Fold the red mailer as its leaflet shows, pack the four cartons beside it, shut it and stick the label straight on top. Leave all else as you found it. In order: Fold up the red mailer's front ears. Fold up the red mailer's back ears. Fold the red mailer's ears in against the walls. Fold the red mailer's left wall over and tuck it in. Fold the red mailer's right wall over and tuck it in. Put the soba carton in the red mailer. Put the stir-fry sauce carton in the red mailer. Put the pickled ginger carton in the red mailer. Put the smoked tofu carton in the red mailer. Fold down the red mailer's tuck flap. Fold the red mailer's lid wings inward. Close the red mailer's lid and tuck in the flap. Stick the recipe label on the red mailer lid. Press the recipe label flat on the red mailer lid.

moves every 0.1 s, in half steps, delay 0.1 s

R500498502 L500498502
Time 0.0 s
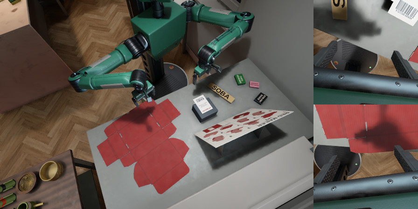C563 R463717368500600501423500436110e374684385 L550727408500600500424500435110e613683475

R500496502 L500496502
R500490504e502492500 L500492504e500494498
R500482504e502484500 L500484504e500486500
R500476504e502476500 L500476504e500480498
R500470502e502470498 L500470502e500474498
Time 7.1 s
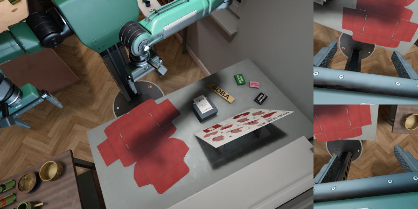C563 R385627305500600501419501441110e296593326 L474637340500600500420500440110e540592402

B503460496
B503468497
B502475497
B501482498
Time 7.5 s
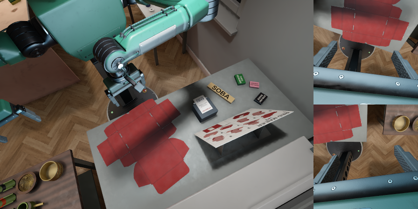C563 R371627294500600501419501442110e284593318 L461637329500600500419500441110e528592391

B501490499
hold
hold
hold
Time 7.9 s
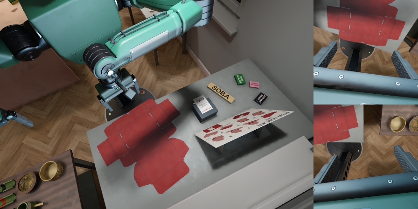C563 R368627292500600501418501442110e281593316 L458637326500600500419500441110e526592389

hold
hold
hold
hold
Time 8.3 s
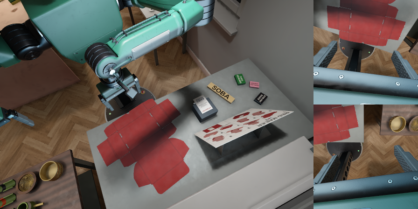C563 R368627292500600501418501442110e281593316 L458637326500600500419500441110e526592388

hold
R527514509508512495460 L506524521498500500460
R553532511515524488460e520494480 L510554539498500498460
R575550510523536486460e531500469 L516582553498500498460
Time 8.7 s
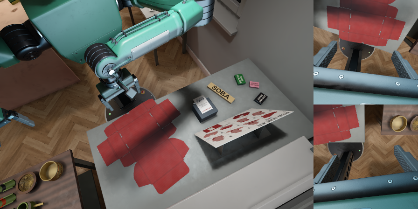C563 R372629293503600505415505448095e283592314 L458641329500600500419500441098e529595391

R588564511529542485460e540494464 L516596561498500498460
R590570513531546487460e540496464 L517602565496500498460
R588572519533548489460e542500463 L515602569496500498460
R585574523535548490473 L513602569498500498472
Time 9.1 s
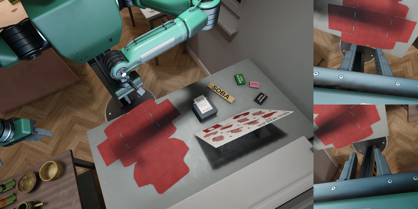C563 R390644295517596523404521480016e293592306 L462662342502600497419500441018e537607399

R583574524533546493500 L515600567498502498500
R581576526534546494500 L517600567496500498500
R580578532536546498500 L517602567496500498500e521556544
R580578536538546500500 L515604569498500498500e519556544
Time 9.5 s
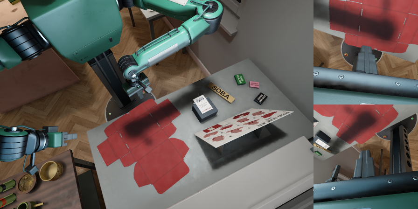C563 R408660300531587539405525521000e304593298 L465685356503600495419500441000e542620408

R578578538538546500500 L515604569498500498500e515556545
R575578541538546500500 L517602567496500496500e513558547
R571578543538544502500 L517602567496500496500e511558551
R569574545538544502500 L515600567496502498500e505558552
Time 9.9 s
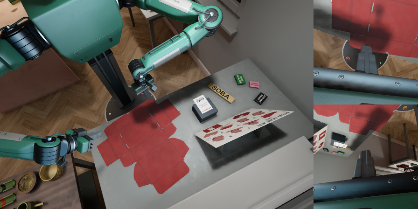C563 R425678308545574550419512557000e317601291 L469708370506600492419500442000e545633419

R567572545538544502500 L515600565496500498500e503556552
R563570544539544504500 L515602567498500498500e502554554
R558566538539544504500 L517600565498500498500e500550554
R552562533536546502500 L514584555496500498500e497542545
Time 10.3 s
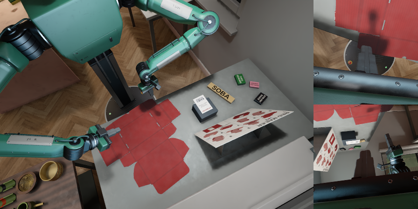C563 R439694317560560553441488580000e328614287 L472731385507599490419500442000e545645431

R545560527536546502500 L508564541e497530532
R536556518537546504500 L502532524498500498500
R527556509535548504500 L501510508
R516556496533550505500
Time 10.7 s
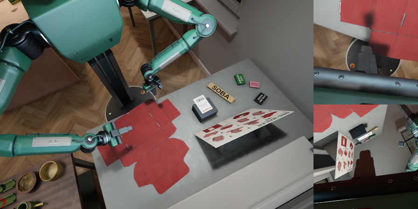C563 R449707322575549544472463589000e330632289 L474743392508599488419500442000e544649435

R505554485531550507500
R491550471529550507500
R478550458527552505500
R462550444525556505500 L500498502
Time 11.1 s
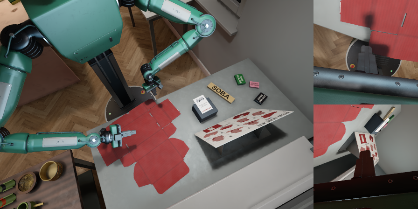C563 R449720317586545524508442581000e321648297 L474743392508599488419500442000e544649435

R456544440525556505500
R476530464529550507500
R506514497535542506500
R524504516539538504500e506542523
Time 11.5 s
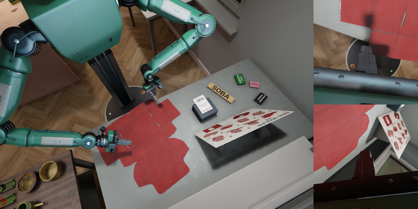C563 R442728307588548500539428558000e313659307 L474743392508599488419500442000e545649435

R524502522541540506500e509546527
R514502521541540506500
R508502521543540504500
R502504518543540504500
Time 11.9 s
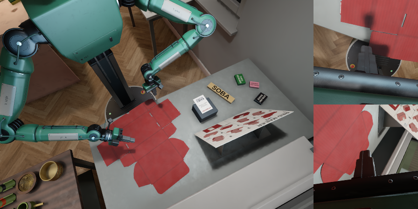C563 R446729311584553490554418519000e313669313 L474743392508599488419500442000e545649435

R500504516541540504500
R493506511539540504500
R489506513539542504500
R483508512539544506500
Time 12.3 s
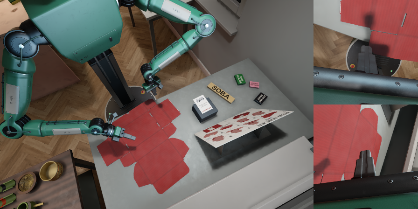C563 R446731314578560482555420476000e313677321 L474743392508599488419500442000e544649435

R479508510539544504500
R473510509537544504500
R471510509537544504500
R465510508537546504500
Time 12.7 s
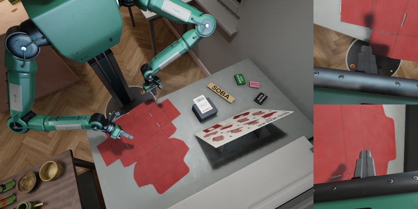C563 R441733316568569476543435437000e311683330 L474743392508599488419500442000e544649435

R463510510533544505500
R467508509525536505500
R471506507519528504500
R463506510517532504500
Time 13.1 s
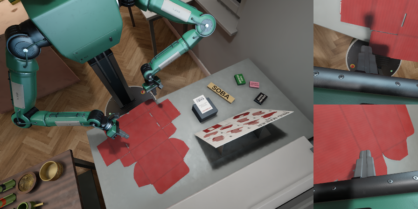C563 R433735317558577473522454414000e309687337 L474743392508599488419500442000e544649435

R449508513521542506500
R432512519527554509500
R418514523531564511500 L498498502
R412514527533570511500
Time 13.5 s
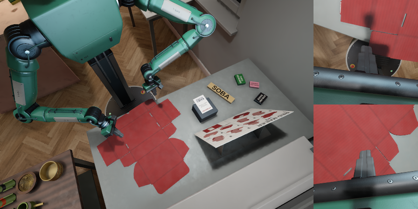C563 R421738321543585470492471405000e304690348 L474743392508599488419500442000e545649435

R412514527533570513500
R420512526531562511500
R430510523527554509500
R434510523525552509500
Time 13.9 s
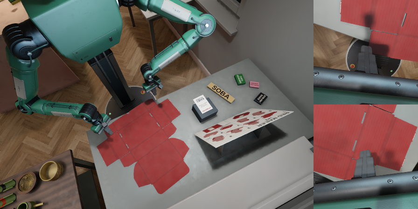C563 R403740326523594476447491416000e300691361 L474743392508599488419500442000e544649435

R438510523523550510500
R446508522521542508500
R457504516517534506500
R477502510508518503500
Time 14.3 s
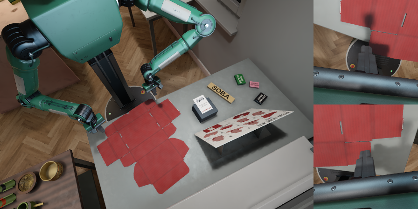C563 R390742331510599487421499438000e297692369 L474743392508599488419500442000e545649435

hold
R500500502500500502500
R500498500
hold
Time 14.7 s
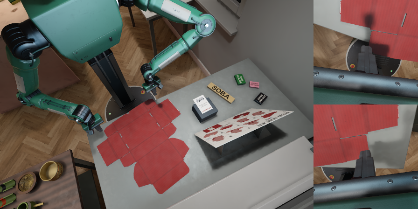C563 R388743331508599489418500442000e298692370 L474743392508599488419500442000e545649435

hold
hold
L498498502
R498498502
L498498502
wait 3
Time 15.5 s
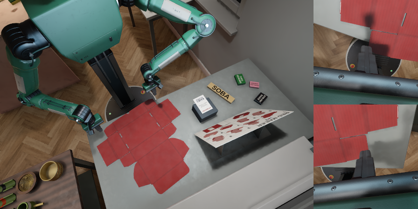C563 R388742331508599488418499442000e297692370 L474743392508599488419500442000e544649435

R491520493506500503500 L504520500507500505500
R484546484515500509500 L508542499515500510500
R484564482515500510500 L510562499515500510500
R486574483513500509500 L508574499513500509500e486520483
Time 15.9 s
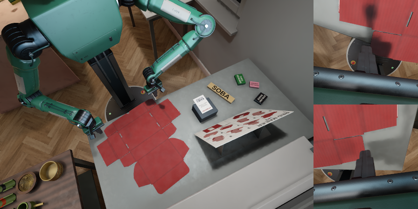C563 R386751328502600497418500442000e300693367 L475751392502600496419500442000e543651434

R491572493 L504572502e484526484
R496560500 L500558502502500502500e485526490
R498538504 L498540504
R500520502 L498522502
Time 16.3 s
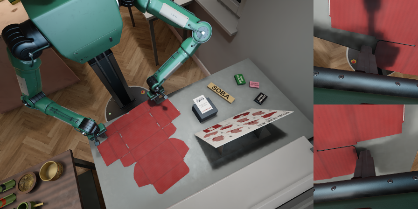C563 R384764327500600500418500442000e302694367 L476764392500600500419500442000e540656431

hold
R500512500 L500510500
hold
hold
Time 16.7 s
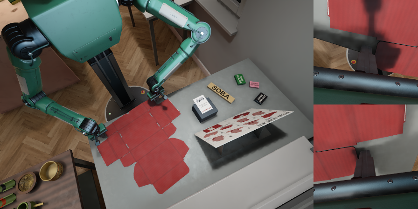C563 R384764327500600500419500442000e303695367 L476764392500600500419500442000e540656431

R505506506 L494506497
R509500509 L489504493
R511498511 L483500490
L481496490
L487488495
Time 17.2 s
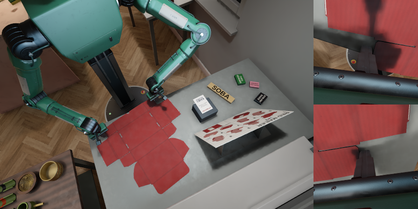C563 R386764328500600500419500442000e303695368 L474764390500600500419501442000e539657430

L492478497
L487458493
L479444488e507478485
L463440476e499480468
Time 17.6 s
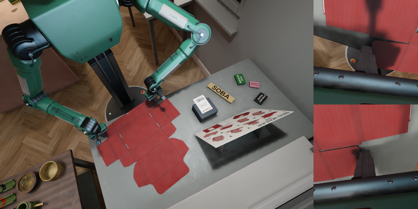C563 R386764328500600499418499442000e303695368 L472758389501600501419501442000e540654428

L446444463498502502500e487492455
L429466451493502509500e475510452
L418498444489500513500e467528455
L422530448488500515500e460544466
